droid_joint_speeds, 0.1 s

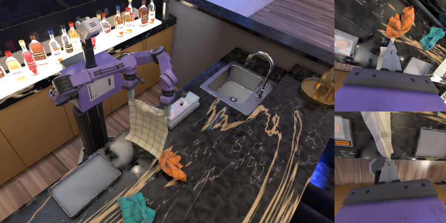R joints 140 11 80 96 85 117 24, 389 16 306, 23 -17 -96, 25 -94 22, 3. L joints 121 22 78 68 82 102 30, 609 82 293, 23 -17 -96, 25 -94 23, 2. Torso joints 801. Base. Camera 1129 -627 1261, -40 55 -73, 75 66 8

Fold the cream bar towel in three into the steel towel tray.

[0.13, 0.15, -0.03, 0.05, -0.04, 0.04, -0.36, 1.00, 0.09, -0.03, 0.01, -0.06, -0.02, 0.07, 0.18, 0.99, 0.000, 0.000, 0.000, 0.00]
